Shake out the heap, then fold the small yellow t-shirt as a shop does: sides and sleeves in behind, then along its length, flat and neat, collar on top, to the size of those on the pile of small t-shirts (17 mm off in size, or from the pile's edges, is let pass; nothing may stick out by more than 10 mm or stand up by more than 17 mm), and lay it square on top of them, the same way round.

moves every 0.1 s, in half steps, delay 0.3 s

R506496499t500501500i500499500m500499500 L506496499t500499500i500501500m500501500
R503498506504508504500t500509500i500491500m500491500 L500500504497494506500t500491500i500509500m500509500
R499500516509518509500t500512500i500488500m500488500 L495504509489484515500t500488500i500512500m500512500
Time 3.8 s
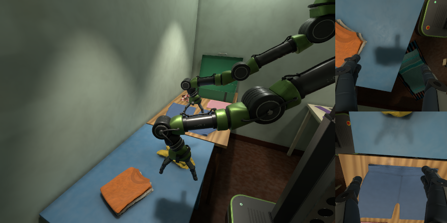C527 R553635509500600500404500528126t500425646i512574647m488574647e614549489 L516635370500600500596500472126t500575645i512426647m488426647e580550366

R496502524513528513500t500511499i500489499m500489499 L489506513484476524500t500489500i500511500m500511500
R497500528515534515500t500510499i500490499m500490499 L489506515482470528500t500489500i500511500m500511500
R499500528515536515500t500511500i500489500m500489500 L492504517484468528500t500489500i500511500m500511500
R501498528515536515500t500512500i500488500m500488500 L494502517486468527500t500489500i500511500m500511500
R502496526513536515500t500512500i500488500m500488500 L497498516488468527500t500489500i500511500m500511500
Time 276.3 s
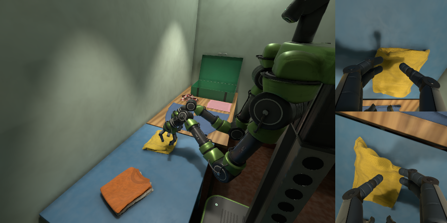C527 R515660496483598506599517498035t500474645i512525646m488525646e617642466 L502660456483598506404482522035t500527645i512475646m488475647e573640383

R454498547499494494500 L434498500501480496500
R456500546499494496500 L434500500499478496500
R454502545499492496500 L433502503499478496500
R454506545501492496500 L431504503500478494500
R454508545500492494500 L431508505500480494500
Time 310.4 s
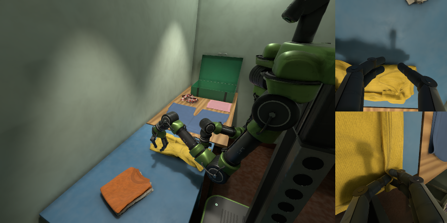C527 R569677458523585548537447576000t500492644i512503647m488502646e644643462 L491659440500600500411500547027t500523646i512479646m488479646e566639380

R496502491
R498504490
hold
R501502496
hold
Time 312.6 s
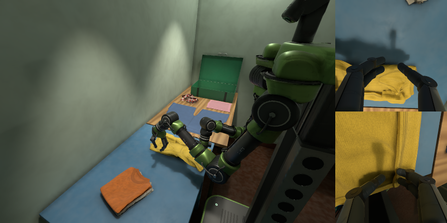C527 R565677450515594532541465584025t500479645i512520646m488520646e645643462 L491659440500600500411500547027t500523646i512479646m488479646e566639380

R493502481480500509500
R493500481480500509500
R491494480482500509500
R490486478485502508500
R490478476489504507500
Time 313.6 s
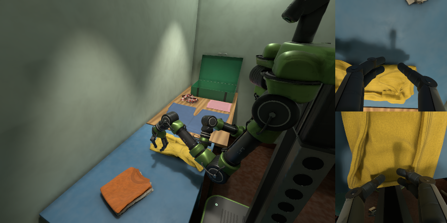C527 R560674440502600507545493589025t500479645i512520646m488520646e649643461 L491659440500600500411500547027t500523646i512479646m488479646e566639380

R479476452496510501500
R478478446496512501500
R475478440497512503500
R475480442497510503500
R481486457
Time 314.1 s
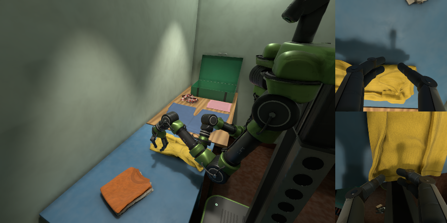C527 R555668432500600502550498587025t500479645i512520646m488520646e644643461 L491659440500600500411500547027t500523646i512479646m488479646e566639380

R493492479498504500500
hold
R502498500
hold
R501500498t500495500i500505500m500504500
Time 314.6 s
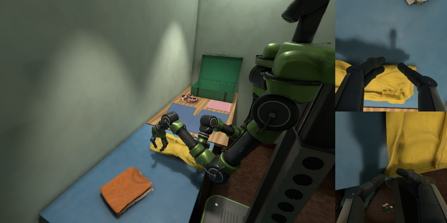C527 R551665422499600500555500583025t500479645i512520646m488520646e637644460 L491659440500600500411500547027t500523646i512479646m488479646e566639380

R500506494t500494500i500506500m500506500
R497514488500498500500m500505500
R496520484
R496520484500498500500
R499520488500498500500
R500520492500498500500
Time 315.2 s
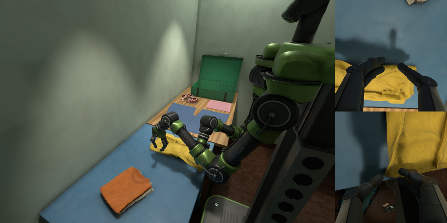C527 R551666422499600500555500583034t500474645i512525646m488525646e637644460 L491659440500600500411500547027t500523646i512479646m488479646e566639380

R501522496
R501524498500498500500
R502524500
R502524500500498500500
R502524500
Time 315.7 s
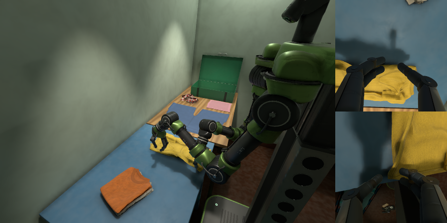C527 R550671419500600500554500584036t500473645i512526646m488526646e637644460 L491659440500600500411500547027t500523646i512479646m488479646e566639380

R502524500500498500500
R502524500
R502524500
R500516500
hold
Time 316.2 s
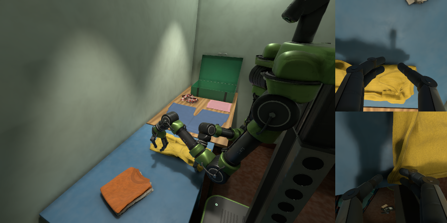C527 R550676419500600500553500585036t500473645i512526646m488526646e638644461 L491659440500600500411500547027t500523646i512479646m488479646e566639380

hold
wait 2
R502502500
R502504500
R502506500
R502504500
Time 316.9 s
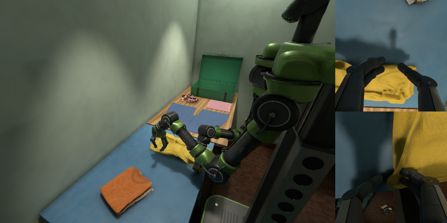C527 R550680419500600500553500585036t500473645i512526646m488526646e639644461 L491659440500600500411500547027t500523646i512479646m488479646e566639380

R502504500
R502504500
Ri500501501m500500501
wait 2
Rt500505500i500496500m500495500
R503504503i500495500
R503504505t500505500m500495500
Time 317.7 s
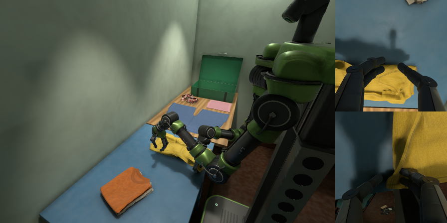C527 R550680419500600500553500585036t500473645i512525646m488526646e639644461 L491659440500600500411500547027t500523646i512479646m488479646e566639380

R506504507t500505500i500496500m500495500
R506502507t500505500i500496500m500496500
R506502507t500505500i500496500m500496500
R506502507t500505500i500496500m500496500
R506504507t500505500i500497501m500496501
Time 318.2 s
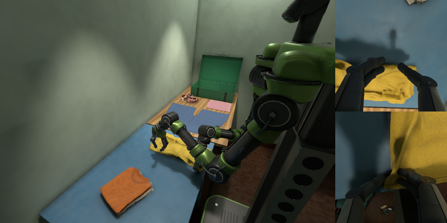C527 R551680420500600500553500585025t500479645i512521646m488520646e640644461 L491659440500600500411500547027t500523646i512479646m488479646e566639380

R506504507t500505500i500497501m500497501
R506504507t500505500i500497501m500497501
Rt500505500i500496500m500496500
R503504503t500505500i500496500m500496500
Rt500505500i500497501m500496501
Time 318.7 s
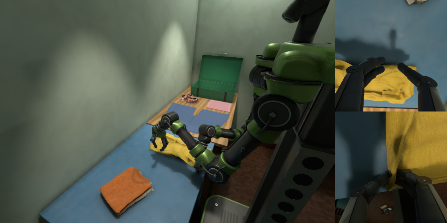C527 R552680422500600500553500585009t500487645i512513646m488513646e641644462 L491659440500600500411500547027t500523646i512479646m488479646e566639380

Rt500505500i500497501
Rt500505500i500496501m500496501
Rt500506499i500495500m500495500
Rt500502499i500494500m500499500
R502504500t500503498i500498499m500498499
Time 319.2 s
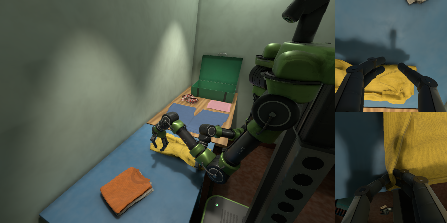C527 R552680422500600500553500585000t500492646i512509647m488509647e642643462 L491659440500600500411500547027t500523646i512479646m488479646e566639380

Rt500514493i500491496m500490496
Rt500524487i500484492m500482492
Rt500530481i500478488m500477488
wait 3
R502496500497498503500
R502492501493498504500
R505488503491498504500
R505486505489498505500
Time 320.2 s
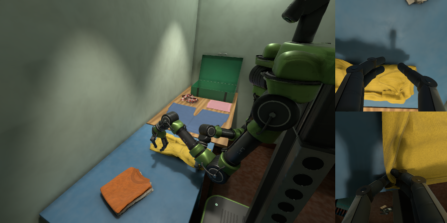C527 R552680422500600500552500585000t500495645i512506646m488507646e642643462 L491659440500600500411500547027t500523646i512479646m488479646e566639380

R508488506491498504500
R506488507489498505500
R508488508487496507500
R509488510485496508500
R512490514485496508500
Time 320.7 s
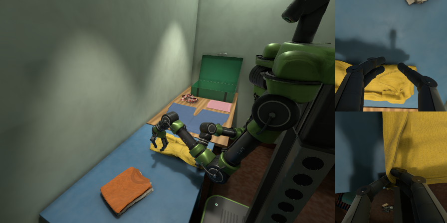C527 R552678423497600493551508586000t500495645i512506646m488507646e645643462 L491659440500600500411500547027t500523646i512479646m488479646e566639380

R510490516484496508500
R511492518484496508500
R511494518484496508500
R513498517484496508500
R513500517482496511500
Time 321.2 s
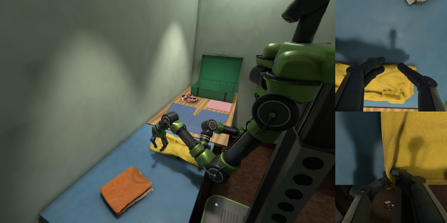C527 R554676426491598481547521586000t500495645i512506646m488507646e651642462 L491659440500600500411500547027t500523646i512479646m488479646e566639380

R513502517482498511500
R513504517482498511500
R513506517482496511500
R513506517484496510500
R510506516485498508500
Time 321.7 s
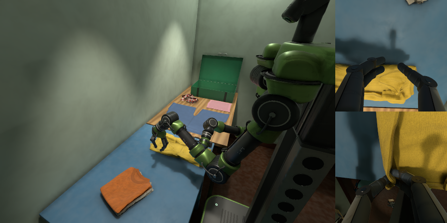C527 R556675430485593468543536583000t500495645i512506646m488507646e657641459 L491659440500600500411500547027t500523646i512479646m488479646e566639380

R509504512487498507500
R509506510489498507500
R509506510491498506500
R506508509491498504500
R506508509491498504500
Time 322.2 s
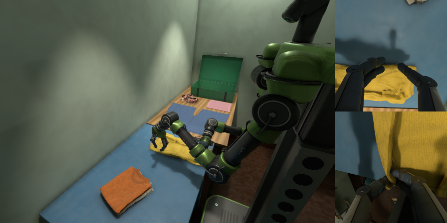C527 R558676433479588457538548579000t500495645i512506646m488507646e661640455 L491659440500600500411500547027t500523646i512479646m488479646e566639380

hold
R502502501497500503500
R502500500
hold
hold
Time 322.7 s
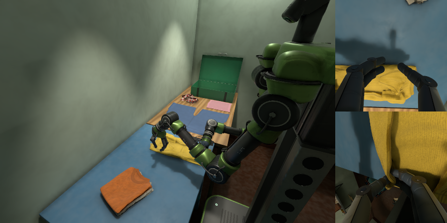C527 R559678435477584451536554576000t500495645i512506646m488507646e662640453 L491659440500600500411500547027t500523646i512479646m488479646e566639380

hold
R503498503
R505498505
R506498509
R506498509500500498500
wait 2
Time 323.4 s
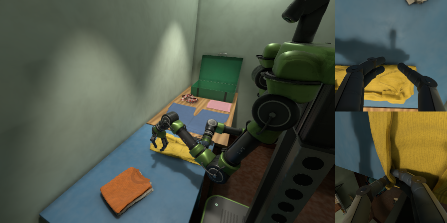C527 R560678435476584451536555576000t500495645i512506646m488507646e662639452 L491659440500600500411500547027t500523646i512479646m488479646e566639380

hold
hold
hold
R502496500502502500500t500527483i500479489m500478489
R502492500t500518489i500487493m500486493
R502490501t500500497i500501498m500500498
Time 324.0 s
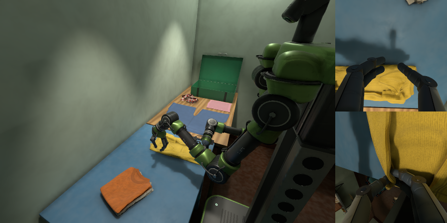C527 R560678437477584450536555576000t500495645i512506646m488507646e662639451 L491659440500600500411500547027t500523646i512479646m488479646e566639380

R502492501502500500500t500486500i500512500m500511500
R502494501t500484501i500514501m500513501
R502496501504500499500t500485501m500512501
R503496503512500497500t500494501i500505501m500505501
R503498503521500493500t500499500i500501500m500501500
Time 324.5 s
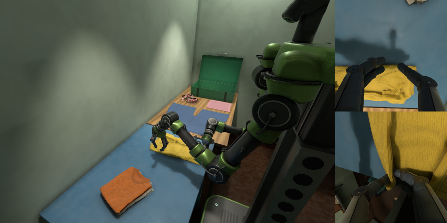C527 R560676437477584452537554576007t500488644i512512646m488512646e662639451 L491659440500600500411500547027t500523646i512479646m488479646e566639380

R503498505526500489500t500501500
R503498505528500487500
R506498507528500487500
R506498509528500487500
R509500510528500487500
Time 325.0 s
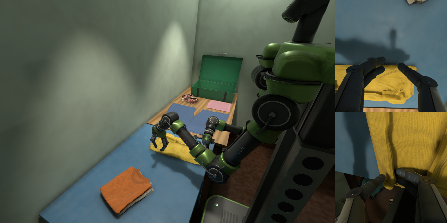C527 R561676438481591462539542582023t500479646i512519647m488519647e662640453 L491659440500600500411500547027t500523646i512479646m488479646e566639380

R510500514528500487500
R512502515528500487500
R513504519528500487500
R513504519528500487500
R511504520528500487500
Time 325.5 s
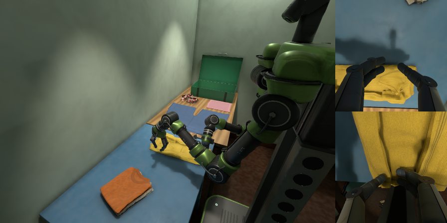C527 R563677441491598482542520588023t500479645i512519647m488519647e660640457 L491659440500600500411500547027t500523646i512479646m488479646e566639380

R511502518530500486500
R508500516528500489500
R501488514517502494500
R497474513506504499500
R491454513498506500500
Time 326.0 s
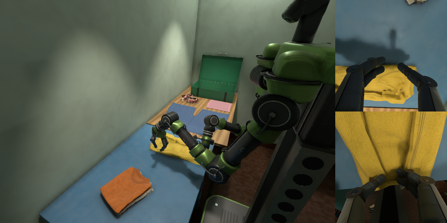C527 R565678446502600504543496590023t500479645i512519647m488519647e656641460 L491659440500600500411500547027t500523646i512479646m488479646e566639380

R486442512497504503500
R489454507
R495476503498502500500
hold
R502498500
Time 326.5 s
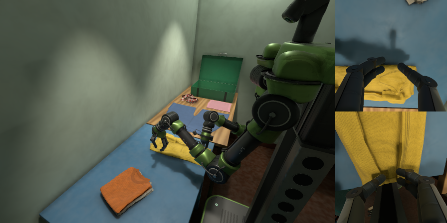C527 R564670449503600507546492589023t500479645i512519647m488519647e652642460 L491659440500600500411500547027t500523646i512479646m488479646e566639380

hold
hold
hold
R483486529498506500500t500495500i500506500m500506500
R464474561497512503500
R449466585495516503500
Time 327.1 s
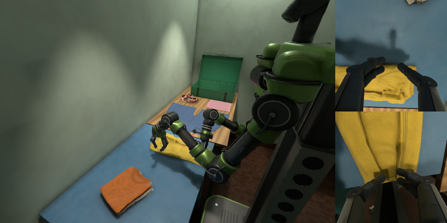C527 R563668450503600507547493588023t500479645i512519647m488519647e650643460 L491659440500600500411500547027t500523646i512479646m488479646e566639380

R446468588497518503500t500498500
R443470585497518503500
R443474583497518503500
R442480579497518503500
R441486577497518503500
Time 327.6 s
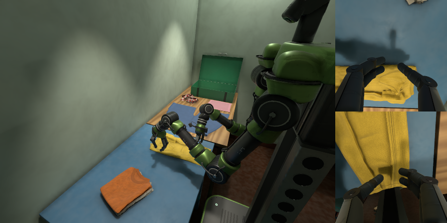C527 R556663462502600504554496584033t500474646i512525647m488525647e641644459 L491659440500600500411500547027t500523646i512479646m488479646e566639380

R438492572497514503500
R437496570499510502500
R435498568500508502500
R434498566502508501500
R432498565502508500500
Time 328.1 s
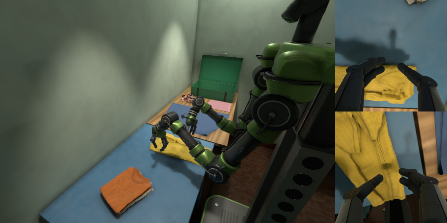C527 R542659480500600500565500576034t500474646i512525647m488525647e625643464 L491659440500600500411500547027t500523646i512479646m488479646e566639380

R431498563502506500500
R428498559500506500500
R431498555500506502500
R452498537
hold
